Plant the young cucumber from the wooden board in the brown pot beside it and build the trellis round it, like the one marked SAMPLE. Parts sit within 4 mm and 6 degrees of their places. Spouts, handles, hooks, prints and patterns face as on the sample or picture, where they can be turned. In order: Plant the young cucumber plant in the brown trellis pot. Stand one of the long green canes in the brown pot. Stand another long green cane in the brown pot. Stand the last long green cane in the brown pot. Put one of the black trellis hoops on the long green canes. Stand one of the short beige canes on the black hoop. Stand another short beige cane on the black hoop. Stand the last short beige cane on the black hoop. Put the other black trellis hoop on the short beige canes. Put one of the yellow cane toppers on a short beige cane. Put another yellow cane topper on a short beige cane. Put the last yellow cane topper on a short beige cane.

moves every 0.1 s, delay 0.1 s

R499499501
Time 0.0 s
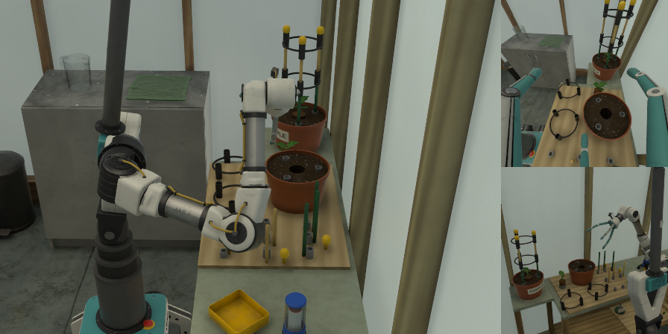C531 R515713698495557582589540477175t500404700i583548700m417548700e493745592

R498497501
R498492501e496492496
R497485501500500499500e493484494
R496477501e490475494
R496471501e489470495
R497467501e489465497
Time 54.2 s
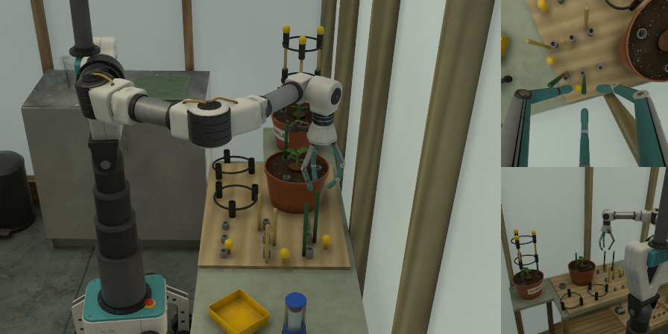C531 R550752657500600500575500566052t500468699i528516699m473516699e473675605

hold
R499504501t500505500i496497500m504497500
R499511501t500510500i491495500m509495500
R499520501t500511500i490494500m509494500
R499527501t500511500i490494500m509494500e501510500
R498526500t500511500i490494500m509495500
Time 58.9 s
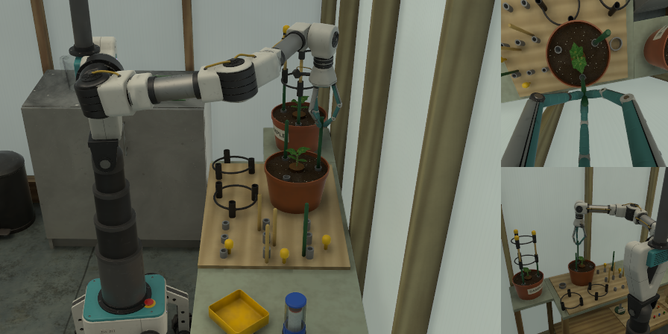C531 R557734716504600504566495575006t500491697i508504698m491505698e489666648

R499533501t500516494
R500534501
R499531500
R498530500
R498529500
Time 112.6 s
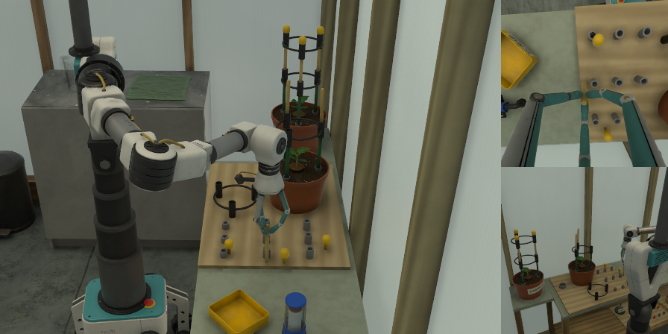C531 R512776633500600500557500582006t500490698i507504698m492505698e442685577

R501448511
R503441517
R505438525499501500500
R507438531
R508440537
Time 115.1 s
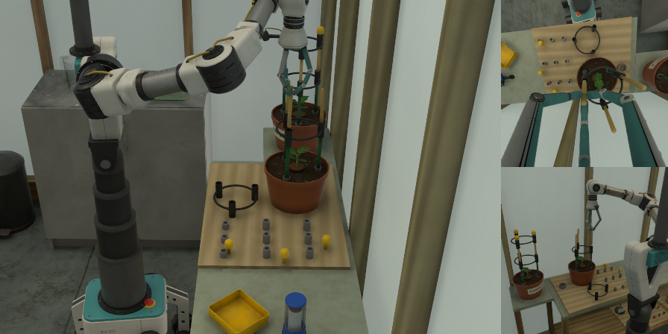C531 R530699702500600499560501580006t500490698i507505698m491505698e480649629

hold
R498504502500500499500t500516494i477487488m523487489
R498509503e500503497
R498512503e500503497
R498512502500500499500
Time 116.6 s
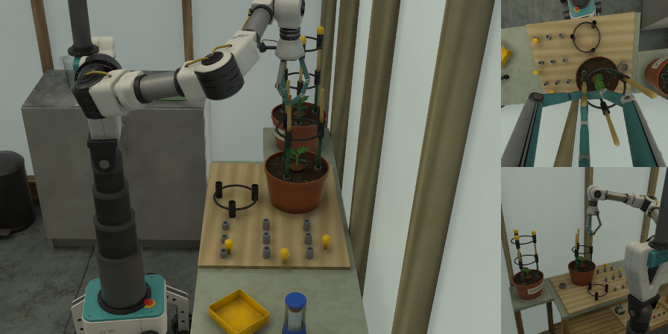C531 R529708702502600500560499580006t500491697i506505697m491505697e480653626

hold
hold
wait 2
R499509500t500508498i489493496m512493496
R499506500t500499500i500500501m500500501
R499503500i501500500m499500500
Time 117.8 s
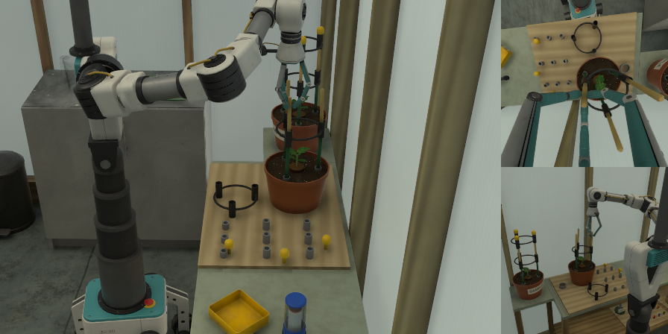C531 R529710701501600499560500580013t500487697i509507697m488507698e480654626

R494473504t500480502i518510502m483510501
R489467507500499500500t500480501i517509501m484509501e496484505
R479469512500498500500t500481500i516509500m485509500e495482505
R470478516500497500500t500482500i516509500m485509500
R461492519500496500500t500483500i516509500m485509500
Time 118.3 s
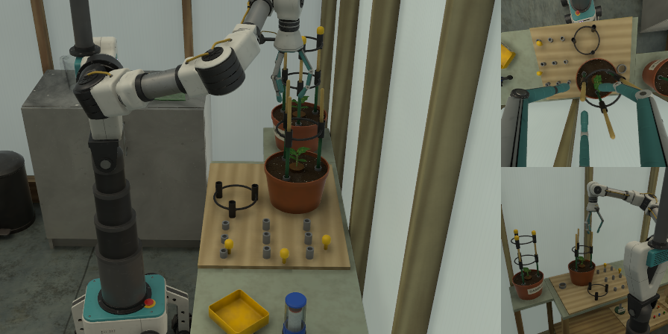C531 R527701703501600500560500580069t500458699i535520700m465520700e479649627

R455506520500494500500t500483500i516509500m485509500
R452522519500492500500t500484500i515509500m485509500
R451535517500491501500t500484500i515508500m485509500
R453548513500490501500t500484500i515508500m485508500e503518490
R456556510500490501500t500483500i515508500m485508500e504522490
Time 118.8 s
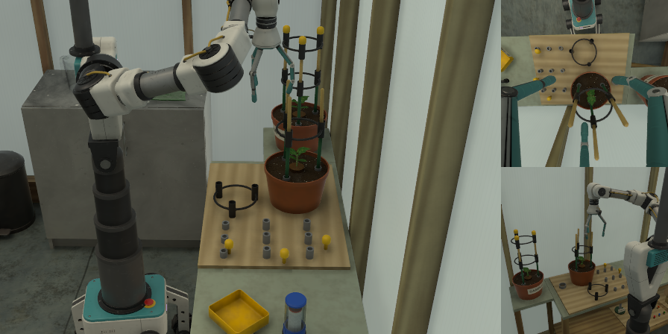C531 R510704711502600499553500585127t500429700i560535700m440535700e479648627

R460561507500490501500t500483500i514509500m485508500e505526490
R462564505500490501500t500486500i513508500m487508500e506529491
R466566504500489501500m492505500
R468567503500489501500
R471568501501489501500
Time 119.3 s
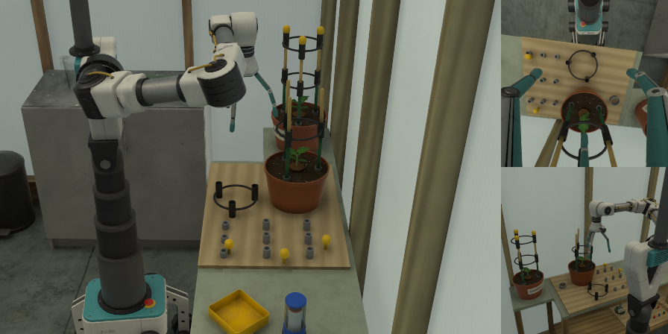C531 R495728714501600499540500592175t500404700i583548700m417548700e481658624

R473569500501490501500
R476570499501490500500
R479570498500490500500
R484571497500489500500e502541498
R488571495500489500500e500540496
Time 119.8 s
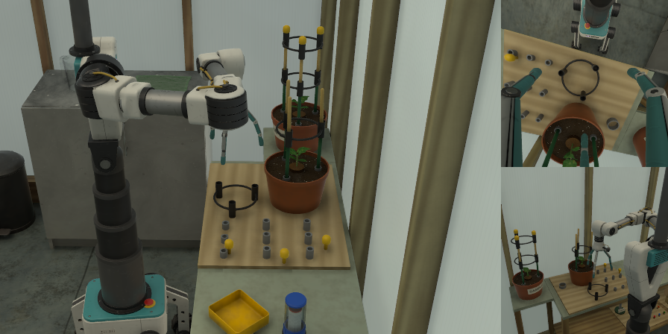C531 R485757714500600499527500596175t500404700i583548700m416548700e484674623

R495567493500491500500e498538495
R501560492500493500500e496536492
R506546493501495500500e495527492
R508533494
R506519496
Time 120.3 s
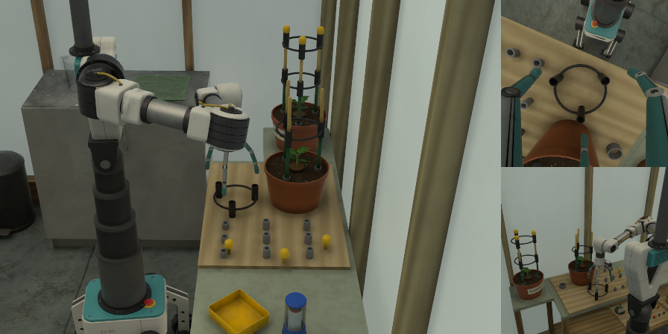C531 R484782711499600500515501599175t500404700i583548700m416548700e483689622

hold
hold
hold
hold
R501502501
R502507501
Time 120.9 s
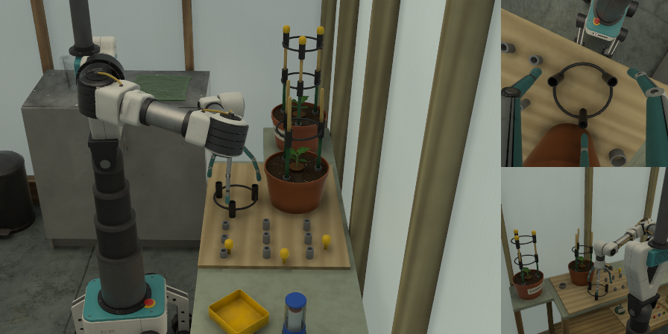C531 R485787710500600500514500599175t500404700i583548700m416548700e483692621

R503513502
R504517502
R504517502
R503515501
R502509501
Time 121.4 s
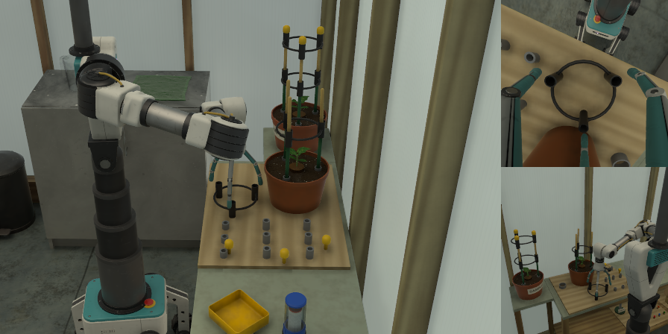C531 R487792710500600500514500599175t500404700i583548700m416548700e483695622

R500505500499500499500
hold
R499500501
R499499501500500500500
hold
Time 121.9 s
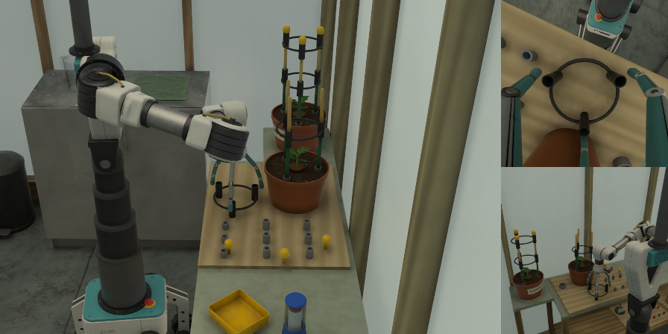C531 R488795710500600499514501599175t500404700i583548700m416548700e483696623

Rt500503500i498498500m503498500
R500500501t500505500i496497500m504497500
R500501501
Rt500504500i497499500m503498500
Rt500504500i497499500m504498500
Rt500504500
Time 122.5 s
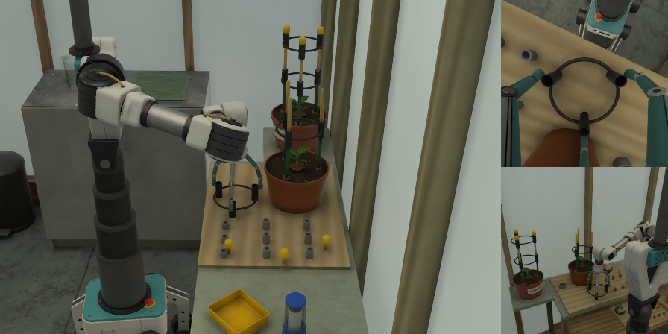C531 R488796710500600500514500599167t500410700i578545700m422545700e483696623

Rt500499500i497498500m499501500
Rt500499500i497498499
hold
Ri497498500
R499498501i495497500
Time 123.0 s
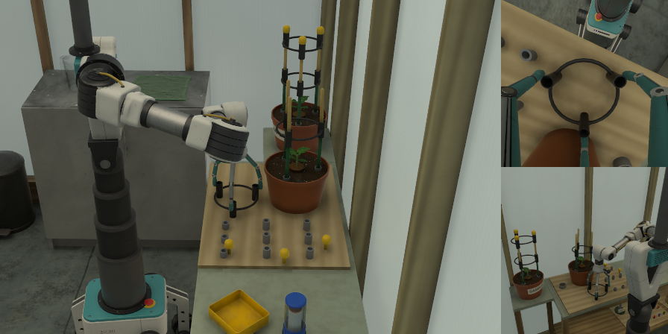C531 R488796710500600500514500599165t500410700i574543699m421546700e483696623

R497493502t500501500i498499500
R495485503t500507501i492495502m508495502
R489474506500501500500t500513503i485491503m517491504
R483464510t500516504i480488504m521488505e504479503
R477453514500502500500
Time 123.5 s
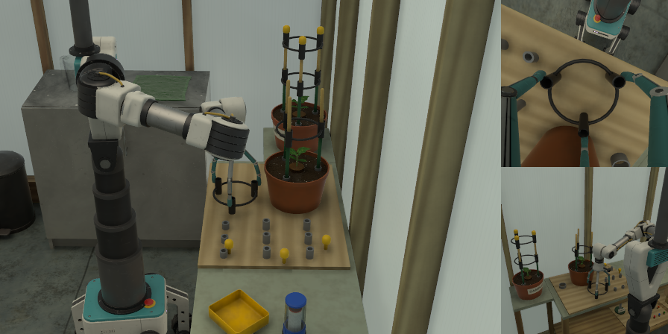C531 R486791711500600500514500599160t500413700i571541700m423546700e483695623

R474446517499504500500t500514503m520487505
R473440518499505500500
R474436518499506500500
R478434517500506500500
R481432516500506500500
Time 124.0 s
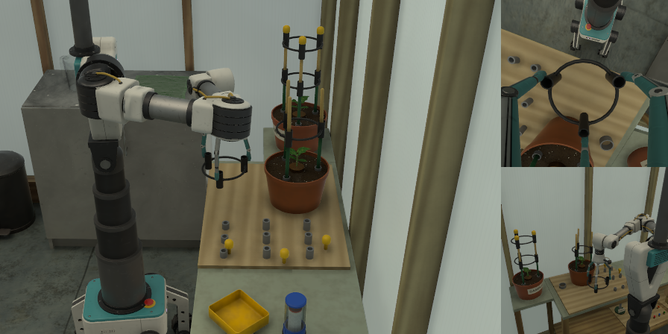C531 R477768718500600500520500598160t500413700i571541700m423546700e486683628

R487430515500506501500e499455511
R493429513500506501500i480490503
R501429511500506501500
R507429508500506500500
R516430505499506500500
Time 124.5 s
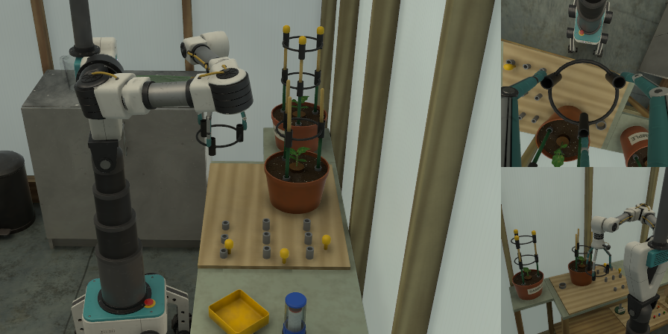C531 R474741723500600500529500596160t500413700i571542700m423546700e486666632

R523432502499506500500
R530435500500506501500
R536438498500507500500
R541442497500507500500e492477498
R546445496500506500500e493479501
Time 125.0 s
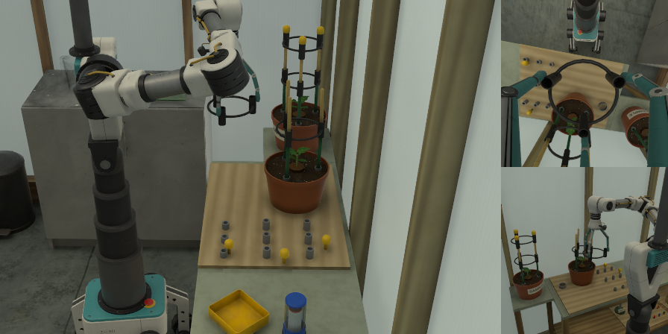C531 R485715723500600500537500593160t500413700i571542700m423546700e482653632

R550450495500506500500e495483504
R554455494499506500500e495483507
R558460494499506499500e493478510
R561464494499506499500e494479514
R563470495500506499500e498484519
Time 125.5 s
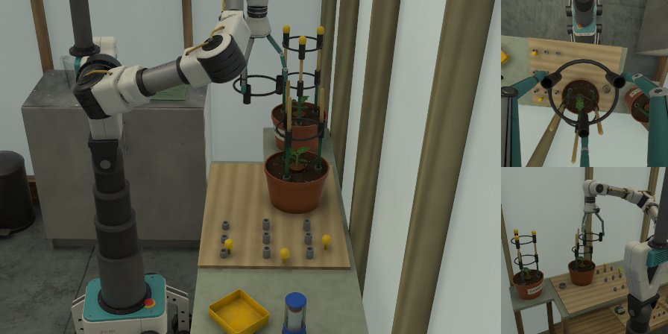C531 R507696720499600500545501589160t500413700i571542700m423546700e480645635

R564477495500506499500e498484523
R563484496500505499500e500489526
R557490497500504499500e503496527
R545495499500503498500e505502524
R532498499e505504518
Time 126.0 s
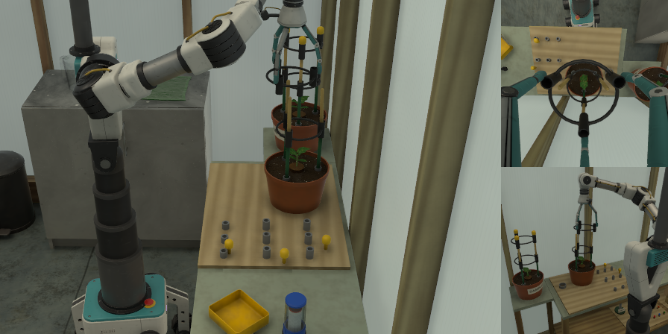C531 R532689717498600500551501586160t500413700i571542700m423546700e480639645

R518499500
R508499500
hold
hold
hold
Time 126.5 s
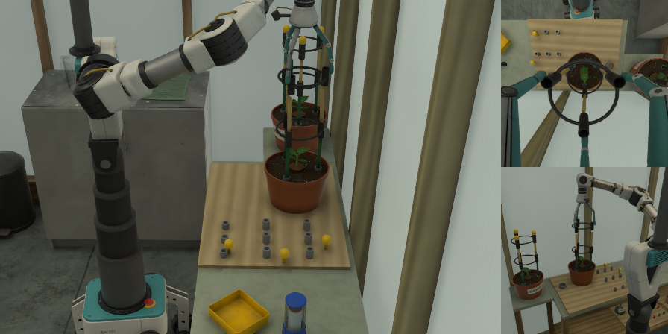C531 R539689717500600500552500586160t500413700i571542700m423546700e481640649

hold
R497503502499501500500t500516503i477487503m525484505
R495506503499502500500t500520503i472484503m530481505
R495510503t500521503i471484503
R496510503500502500500m531480506
R497511502m530480506
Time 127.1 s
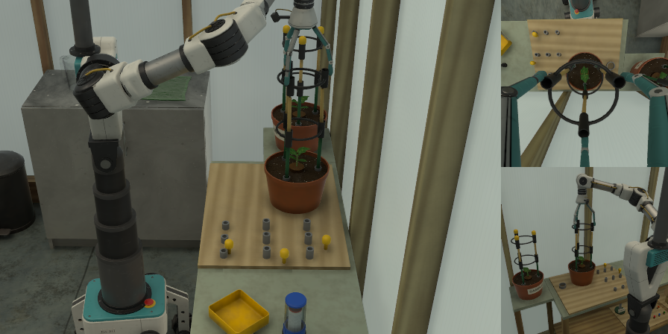C531 R538691717500600499553501585159t500414700i571542700m423546700e481640649

R498511501
R499511501500500500500
R499512501
R499513502
R499514502
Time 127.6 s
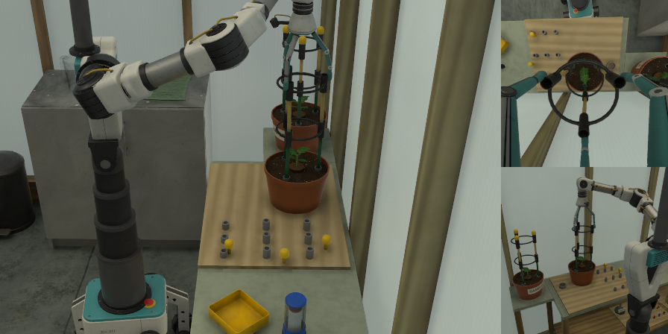C531 R538695717500600499554501584159t500414700i570542700m423546700e482643647

R499513502500499500500
R499512501
R499508501
hold
hold
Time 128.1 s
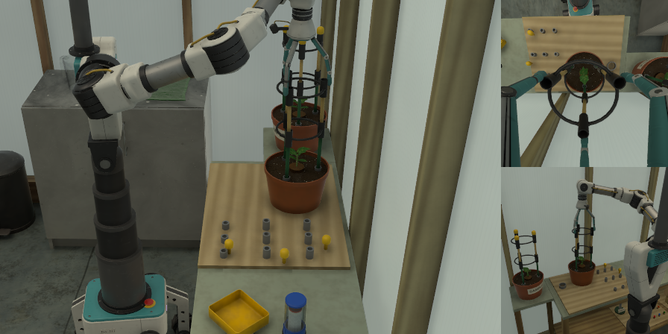C531 R538699717501600500553500585159t500414699i570542700m422545700e483645646

R499503501t500516503i479488503m523486505
R499500501t500505501i493496501m508496502
R499499501t500499500i501500500m499500500
R499498501t500499500i501501500m499501500e499497501
R499492501t500499501i501501501m499501501
R499486501t500498501i501501501m499501501
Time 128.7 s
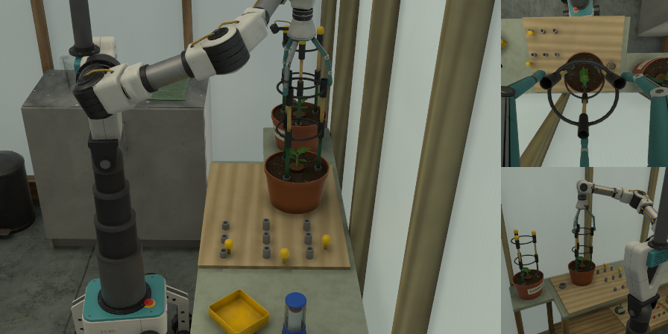C531 R538699717500600499553501585164t500411699i572543700m420546699e483645647

R498481501t500495500i506503500m497501500
R498480501t500493500i510505500
R498484501m498501500
Ri504501500
hold
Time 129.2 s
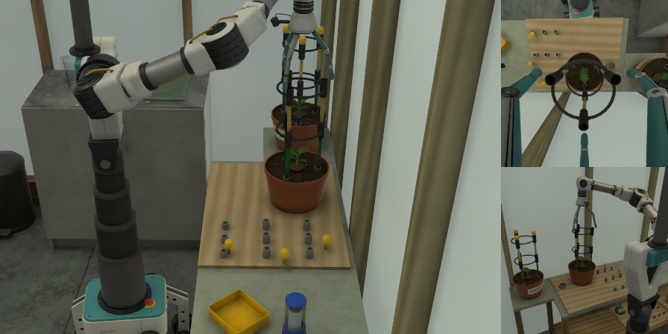C531 R538693717500600499553501585175t500404700i582549700m417548700e482642648

hold
hold
R495497496t500503500i498499500m503498500
R491494489t500509500i494496500m507496500
R484491477500501499500t500511500i491494500m509495500
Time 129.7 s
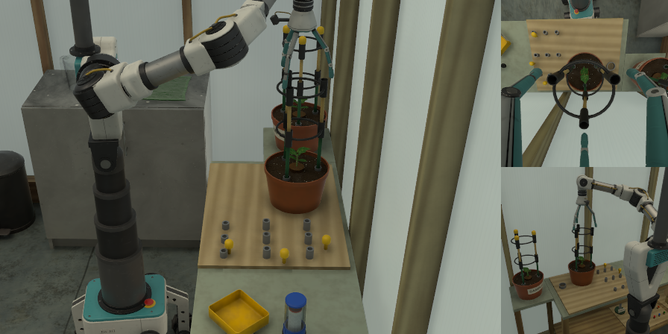C531 R537692717500600499553501585175t500406700i581547700m419547700e481641648

R477491466500501498500t500511499i491495499m509495499e488494457
R472496454499502496500t500511499i492495499m509495499
R469504446499502494500t500511500i491495500m509495500
R471516442499502493500t500513500i490494500m511494500
R475528442499503493500t500513500i490494500m511494500
